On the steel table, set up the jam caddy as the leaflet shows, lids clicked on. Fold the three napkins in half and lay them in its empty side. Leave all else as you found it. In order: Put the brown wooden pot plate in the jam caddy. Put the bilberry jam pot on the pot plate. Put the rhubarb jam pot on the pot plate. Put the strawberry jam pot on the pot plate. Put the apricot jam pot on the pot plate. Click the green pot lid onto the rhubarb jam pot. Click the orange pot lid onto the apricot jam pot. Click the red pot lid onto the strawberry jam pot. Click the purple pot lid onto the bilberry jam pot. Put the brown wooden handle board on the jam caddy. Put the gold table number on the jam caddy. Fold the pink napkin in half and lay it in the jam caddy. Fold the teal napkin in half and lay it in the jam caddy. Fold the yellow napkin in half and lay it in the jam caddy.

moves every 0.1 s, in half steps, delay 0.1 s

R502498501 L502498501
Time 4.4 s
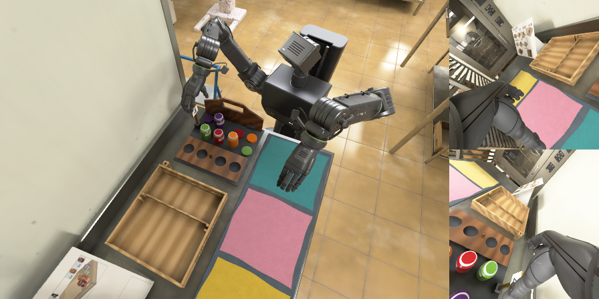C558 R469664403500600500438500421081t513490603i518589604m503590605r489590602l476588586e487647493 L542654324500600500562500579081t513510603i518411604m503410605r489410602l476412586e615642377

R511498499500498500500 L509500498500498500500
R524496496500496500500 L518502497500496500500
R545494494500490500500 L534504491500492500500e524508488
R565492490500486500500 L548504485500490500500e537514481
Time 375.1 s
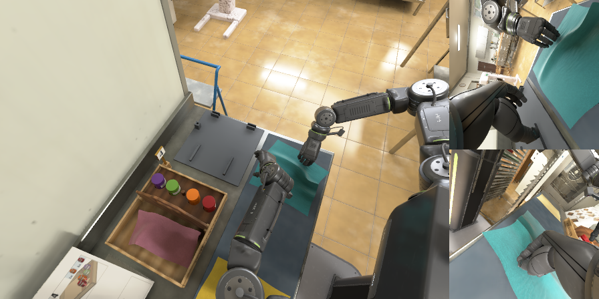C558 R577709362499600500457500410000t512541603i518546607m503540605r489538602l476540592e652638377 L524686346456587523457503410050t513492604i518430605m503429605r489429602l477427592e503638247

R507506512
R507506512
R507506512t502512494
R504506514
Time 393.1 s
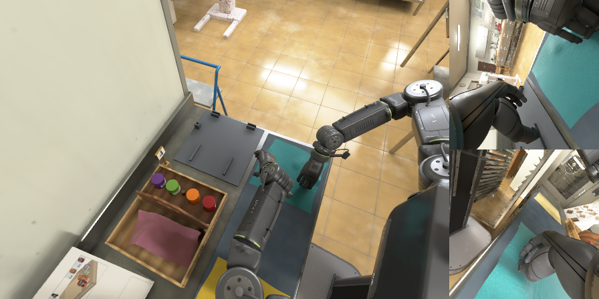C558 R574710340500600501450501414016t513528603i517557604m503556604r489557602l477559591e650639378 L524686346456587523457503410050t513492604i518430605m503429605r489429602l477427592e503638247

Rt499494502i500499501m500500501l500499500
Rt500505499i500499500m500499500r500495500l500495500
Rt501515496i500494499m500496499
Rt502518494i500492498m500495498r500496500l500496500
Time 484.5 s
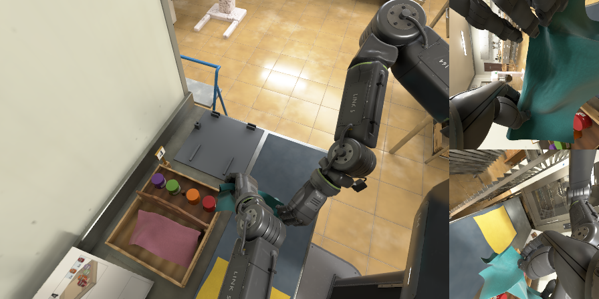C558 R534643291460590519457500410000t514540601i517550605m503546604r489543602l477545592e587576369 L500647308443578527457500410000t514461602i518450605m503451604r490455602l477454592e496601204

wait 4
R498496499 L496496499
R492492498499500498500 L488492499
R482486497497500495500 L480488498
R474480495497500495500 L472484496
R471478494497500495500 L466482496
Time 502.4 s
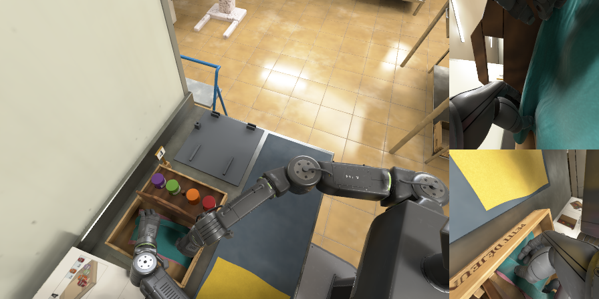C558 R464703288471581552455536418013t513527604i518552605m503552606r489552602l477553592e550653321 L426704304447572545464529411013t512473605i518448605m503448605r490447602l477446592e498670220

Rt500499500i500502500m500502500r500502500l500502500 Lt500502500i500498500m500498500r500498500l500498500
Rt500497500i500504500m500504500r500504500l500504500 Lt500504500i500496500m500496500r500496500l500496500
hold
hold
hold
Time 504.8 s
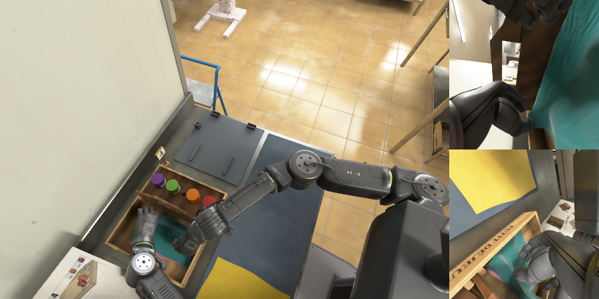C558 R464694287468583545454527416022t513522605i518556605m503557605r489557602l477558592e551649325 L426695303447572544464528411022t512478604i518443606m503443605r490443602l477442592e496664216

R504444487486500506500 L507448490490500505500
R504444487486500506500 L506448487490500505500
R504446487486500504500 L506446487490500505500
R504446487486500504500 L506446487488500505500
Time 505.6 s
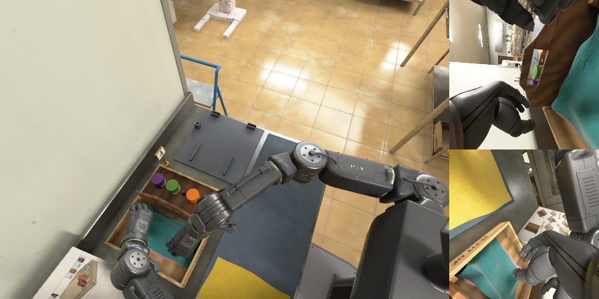C558 R464676281462588530453510413022t513522605i518556605m503557605r489557602l477558592e553642327 L426677298443574536463515409022t512478604i518443606m503443605r490443602l477442592e495652212

R505452489488500505500 L506454487491500504500
R505458491491500504500 L505460491493500504500
R504470493491500504500 L504468493493500502500
R504476495 L504478495
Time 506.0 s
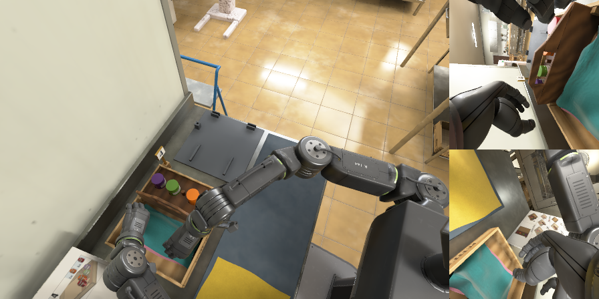C558 R464668279460588525452503412022t513522605i518556605m503557605r489557602l477558592e553638328 L427670296441574532462510408022t512478604i518443606m503443605r490443602l477442592e496647212

L505486497498500501500
hold
hold
hold
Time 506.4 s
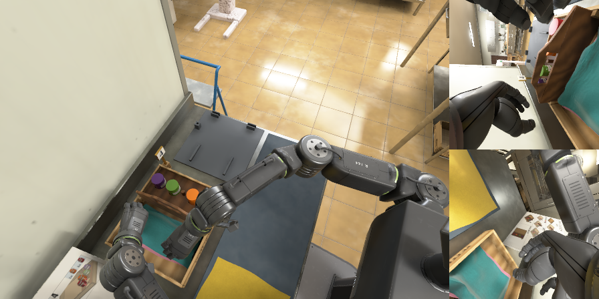C558 R464666278459588523452501412022t513522605i518556605m503557605r489557602l477558592e554638328 L427668295441574531462508408022t512478604i518443606m503443605r490443602l477442592e496646211

R504498501
R504492501e499494496 L504492501e500488506
R504482501e499484496 L504480501e500478506
R504466501e499470496 L504464501e500466506
R504452499e497460495 L506452500e500458506
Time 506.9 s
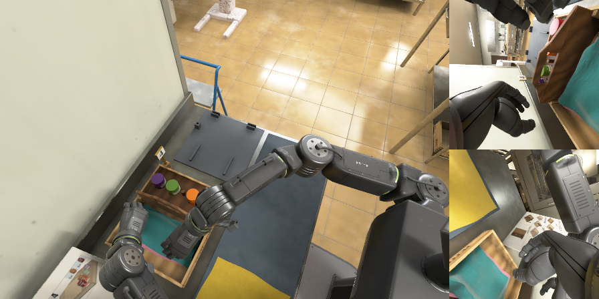C558 R464664278459588523452501412022t513522605i518556605m503557605r489557602l477558592e554635328 L427666296440574531462508408022t512478604i518443606m503443605r490443602l477442592e496643211

R504440499e497450495 L506440500e500448508
R504436501e497446495 L504436499e500444508
R504438501e499444496 L504436501e500442508
R504442501e499446496 L504442501e500446508
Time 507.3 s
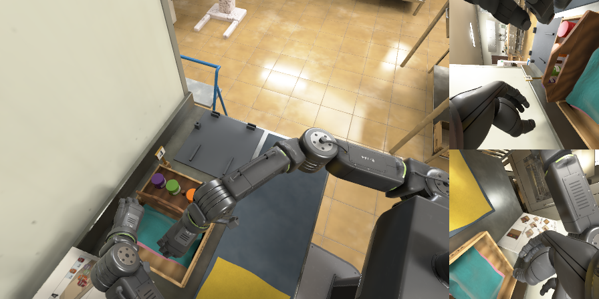C558 R464654278459588523452501412022t513522605i518556605m503557605r489557602l477558592e554626327 L427656295441574531462508408022t512478604i518443606m503443605r490443602l477442592e496634211

R504444501e499450496 L504444501e500448508
R504448501e499452498 L504448501e500452508
R504444501e499450498 L504444501e500448508
R504444501e499448498 L504442501e500446506
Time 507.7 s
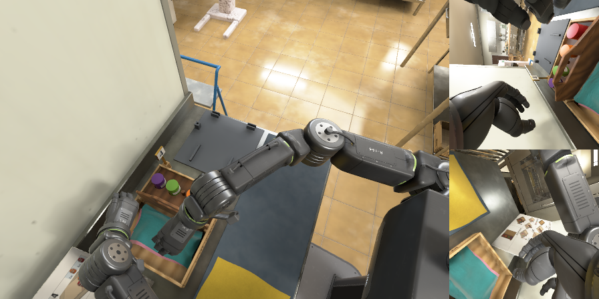C558 R464645278459588523452501412022t513522605i518556605m503557605r489557602l477558592e554617327 L427647296441574531462508408022t512478604i518443606m503443605r490443602l477442592e496625212

R506442502e499446498 L504440499e500444506
R506446502e499450498 L504446499e500448506
R504448501e499452496 L504448499e500452506
R504450501e497454495 L504448501e500454508
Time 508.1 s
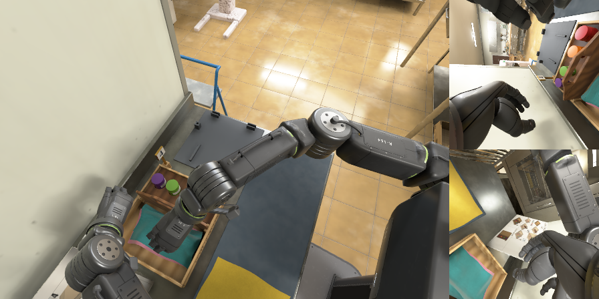C558 R464636278459588523452501412022t513522605i518556605m503557605r489557602l477558592e554607327 L427637295441574531462508408022t512478604i518443606m503443605r490443602l477442592e496615211

R504450499e497454495 L504448501e500454508
R504448499e497454495 L506448502e500452508
R504450501e499454498 L506450500e500452506
R504456501e498456499 L506456500e498454506
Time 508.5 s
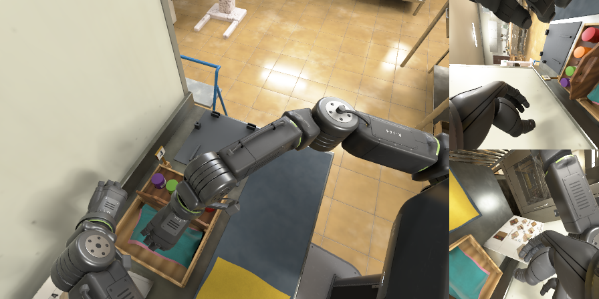C558 R464627278459588523452501412022t513522605i518556605m503557605r489557602l477558592e554599327 L427629296441574531462508408022t512478604i518443606m503443605r490443602l477442592e496607211

R504468501e498466499 L504468499e498464506
hold
L504494501
hold
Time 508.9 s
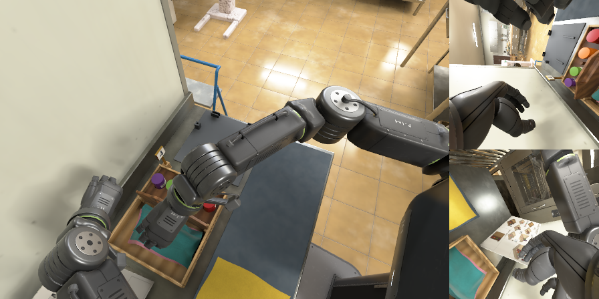C558 R464623278459588523452501412022t513522605i518556605m503557605r489557602l477558592e554594328 L427624295441574531462508408022t512478604i518443606m503443605r490443602l477442592e496602211

hold
hold
R508498500m500499500
R513508498498500499500
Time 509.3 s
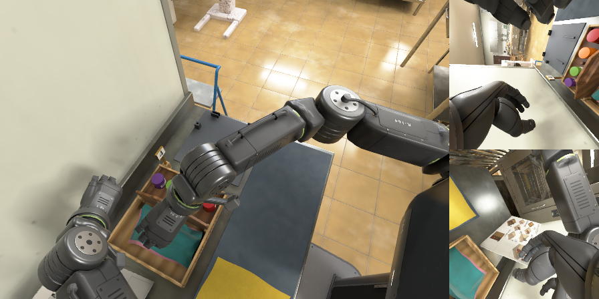C558 R463623278459588523452501412022t513522605i518556605m503557605r489557602l477558592e554594328 L427624296441574531462508408022t512478604i518443606m503443605r490443602l477442592e496602211

R523522494497500497500t500501500i500499500r500499500l500499500
R533538487495498494500m500499500
R542550483496498493500t500502500i500498500m500498500r500498500l500498500
R550562479495498490500t500506499m500499500
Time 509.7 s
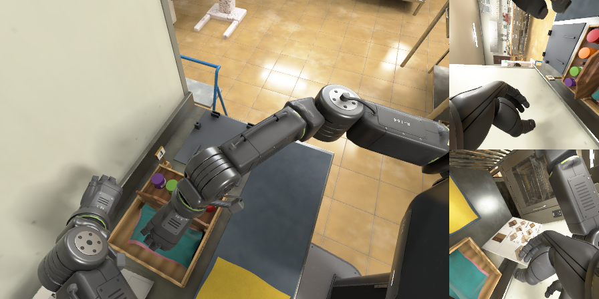C558 R467627277461589521453500412020t513523605i518556605m503556605r489556602l477558592e554597331 L427624296441574531462508408022t512478604i518443606m503443605r490443602l477442592e496602211

R557568475495498488500t500502500i500498500m500498500r500498500l500498500
R559572475493498488500t500504499r500498500e504530522
R560574474493496488500t501508498i500495499m500497499r500497500l500498500e505532520
R559574475493496488500t500501500i500499500m500499500r500498500e505530518
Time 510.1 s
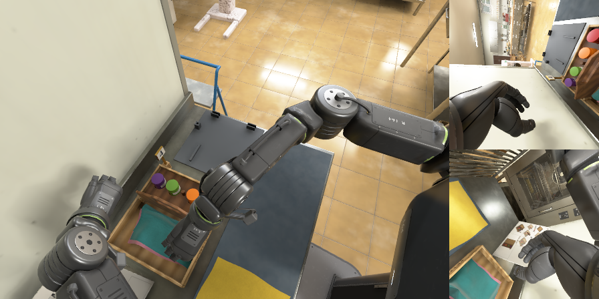C558 R476639272466592518454500411014t513527604i518553605m503554605r489554602l477556592e555602336 L427624296441574531462508408022t512478604i518443606m503443605r490443602l477442592e496602211

R560574474493496488500t500504499i500497500m500499500r500498500l500498500
R560574474493496488500t499497501i500500501m500499500
R559574475493498488500t500501500i500499500m500499500r500498500l500497500
R557574475493498488500t501507498i500496498m500498499
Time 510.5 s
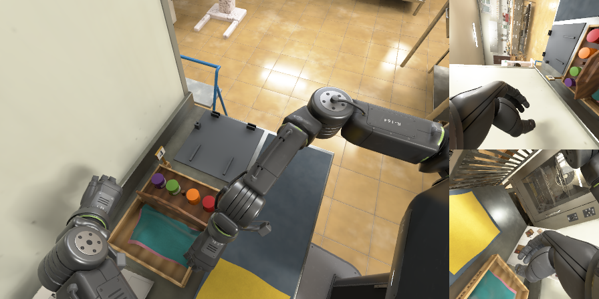C558 R485652268472595514456500410009t513530604i518551606m503552605r489552602l476554592e556608339 L427624296441574531462508408022t512478604i518443606m503443605r490443602l477442592e496602211

R555576474493498488500t500499500i500499499m500499500r500498500
R553578476493498488500t500502500i500497500
R551580475494498486500t499497502i500501501m500499501r500498500l500499500
R548580477494498486500t500499500i500502500m500500501e500546492
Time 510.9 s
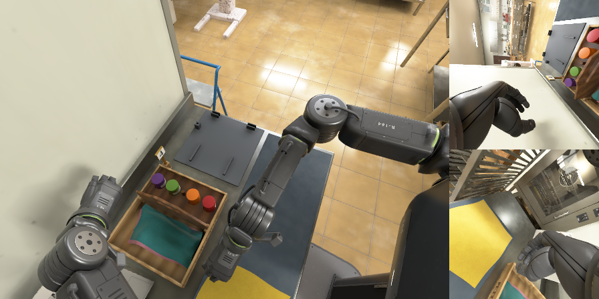C558 R494666263479597510457500410005t513532604i518549605m503551605r489549602l476551592e557615339 L427624296441574531462508408022t512478604i518443606m503443605r490443602l477442592e496602211

R546580476492500485500t500505498i500498499m500497499r500498500l500498500e501546490
R545580475492500485500t500499500i500499500m500499500r500499500
R545582475492500485500t500504499i500498500m500498499r500497500l501496500
R545584475492500485500t500497502i500501501m500499501
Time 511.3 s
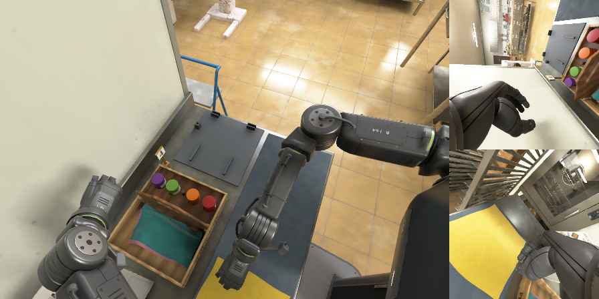C558 R502680259488599505457500410003t513533603i518548605m503549605r489548602l476549592e558624338 L427624296441574531462508408022t512478604i518443606m503443605r490443602l477442592e496602211

R544584477492500485500t500501501i500497501m500495500r500495500l500495500
R542584479494500486500t500501501
R537584481495500488500t500504500i500495500m500494500
R525578486496500491500t500503499i500497499m500499500
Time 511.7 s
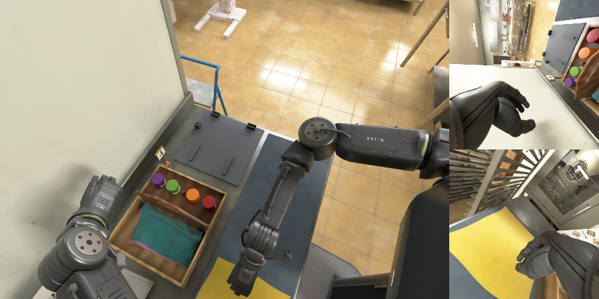C558 R509695254497600501457500410000t513534604i518546606m503545605r489543602l476544592e559634335 L427624296441574531462508408022t512478604i518443606m503443605r490443602l477442592e496602211

R514570494t500509497i499495498m500498499e518558482
R507554498t501515494i499491496m501496498e519554485
R506538502i499492497e518546489
R504522501t501503499i500497499m500499500
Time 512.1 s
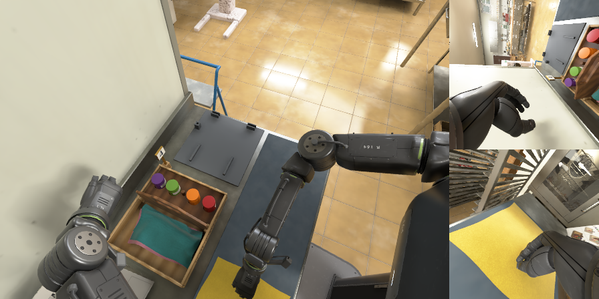C558 R511706253500600500457500410000t512538603i518544605m504543605r489542602l476544592e562643332 L427624296441574531462508408022t512478604i518443606m503443605r490443602l477442592e496602211

Rt501501500
Ri500497499
hold
R504498501
hold
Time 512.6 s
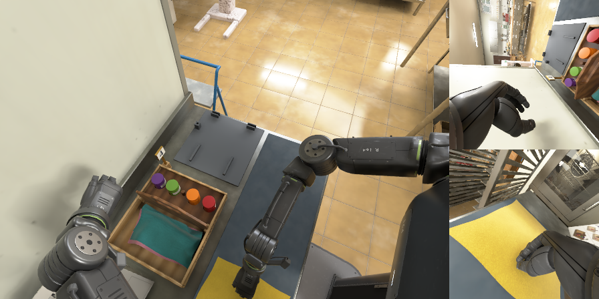C558 R511708253500600500457500410000t512537604i518544605m503543605r489542602l476544592e563644332 L427624296441574531462508408022t512478604i518443606m503443605r490443602l477442592e496602211

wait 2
R502502501
R502504501
R502506499
R504506499e507514496
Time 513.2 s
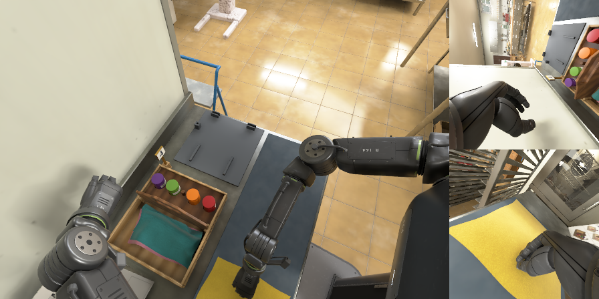C558 R511709253500600500457500410000t512537604i518544605m503543605r489542602l476544592e563644332 L427624296441574531462508408022t512478604i518443606m503443605r490443602l477442592e496602211

R504504501
hold
Rt501506498i499495498r500496500l501496500
Rt502512495i499492497m500497498
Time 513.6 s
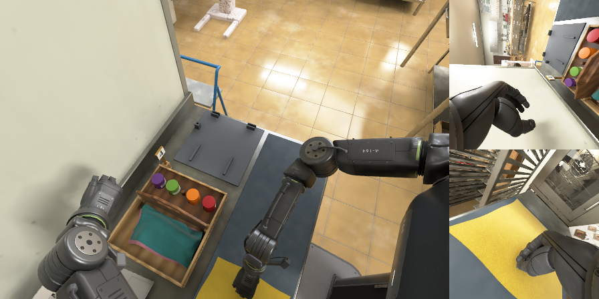C558 R511710253500600500457500410000t513537604i518545606m503543605r489542602l476543592e564646331 L427624296441574531462508408022t512478604i518443606m503443605r490443602l477442592e496602211

Rt502516493i499489496m501496498
hold
hold
Rm500496498
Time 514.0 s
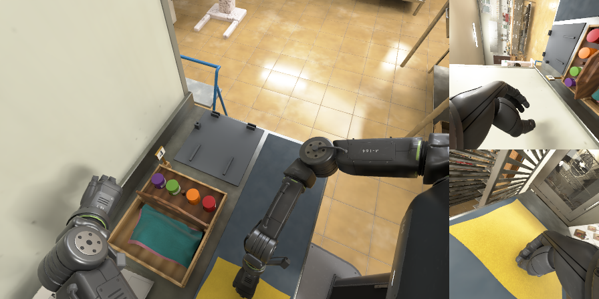C558 R511710253500600500457500410000t512540603i519544606m504542605r489538602l477540592e564646332 L427624296441574531462508408022t512478604i518443606m503443605r490443602l477442592e496602211

hold
R505500504
R507500506
R508500509
R509500511
R511500513
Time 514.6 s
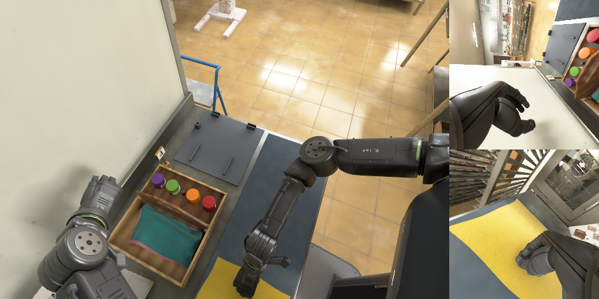C558 R512710254500600500457500410000t512540603i519544606m503542605r489538602l477540592e564646333 L427624295441574531462508408022t512478604i518443606m503443605r490443602l477442592e496602211

R510500515
R510500515
R508500515
R508500515
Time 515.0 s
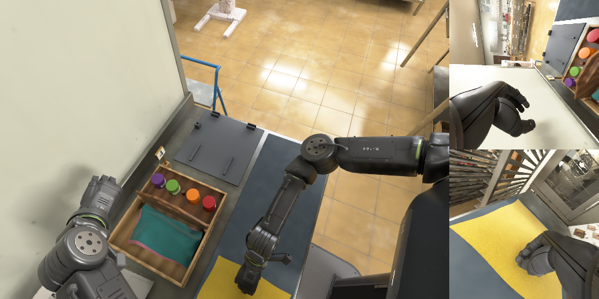C558 R513710256500600500457500410000t512541603i519544606m503542605r489538602l477540592e565646335 L427624296441574531462508408022t512478604i518443606m503443605r490443602l477442592e496602211

R508500515
R510500515
R510500515
R510500515
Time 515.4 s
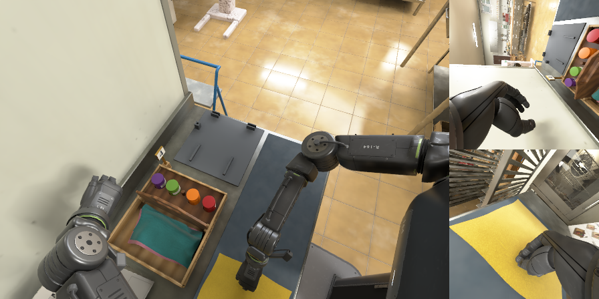C558 R514710258500600500457500410000t512541603i519544606m503542605r489538602l477540592e566646337 L427624296441574531462508408022t512478604i518443606m503443605r490443602l477442592e496602211

R510500515
R508500515
R508500515
R508500515
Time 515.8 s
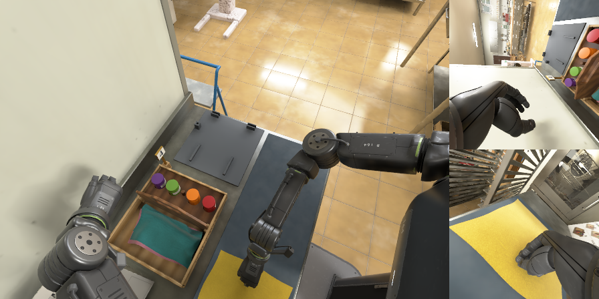C558 R515710261500600500457500410000t512541603i519544606m503542605r489538602l477540592e567646339 L427624296441574531462508408022t512478604i518443606m503443605r490443602l477442592e496602211

R510500515
R510500515
R510500515
R508500515
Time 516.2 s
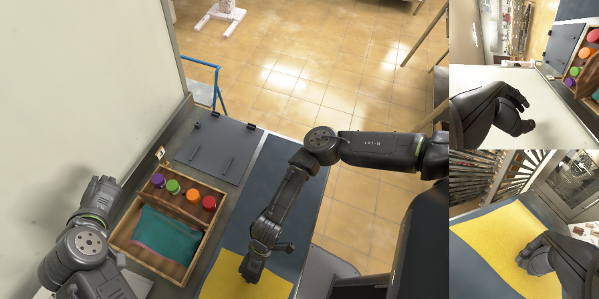C558 R516710263500600500457500410000t512541603i519544606m503542605r489538602l477540592e569646341 L427624296441574531462508408022t512478604i518443606m503443605r490443602l477442592e496602211

R509500513
R509500513
R511500513
R510500515
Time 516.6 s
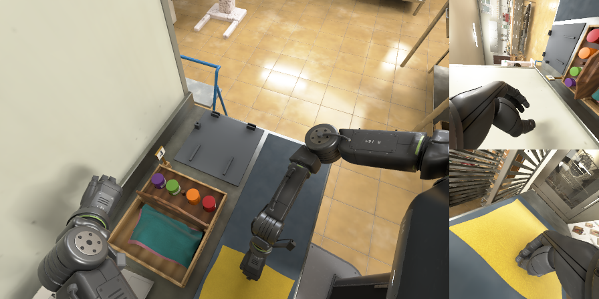C558 R517710265500600500457500410000t512541603i519544606m503542605r489538602l477540592e570646343 L427624296441574531462508408022t512478604i518443606m503443605r490443602l477442592e496602211

R510500515
R508500515
R509500513
R509500513
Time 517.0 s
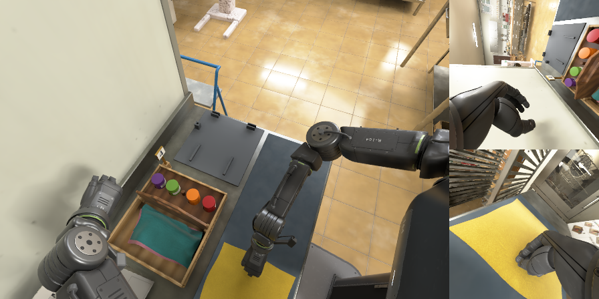C558 R518710267500600500457500410000t512541603i519544606m503542605r489538602l477540592e571645345 L427624296441574531462508408022t512478604i518443606m503443605r490443602l477442592e496602211

R509500513
R510500515
R510500515
R509502513
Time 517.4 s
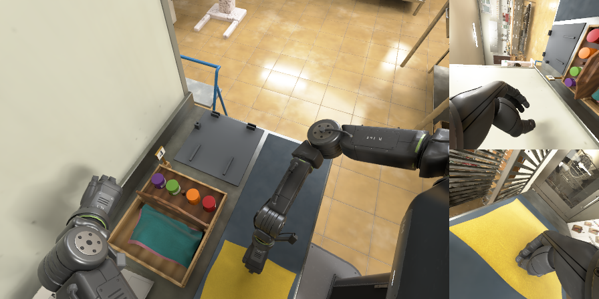C558 R519710269500600500457500410000t512541603i519544606m503542605r489538602l477540592e572645347 L427624295441574531462508408022t512478604i518443606m503443605r490443602l477442592e496602211

R507502510
hold
R505502506
hold
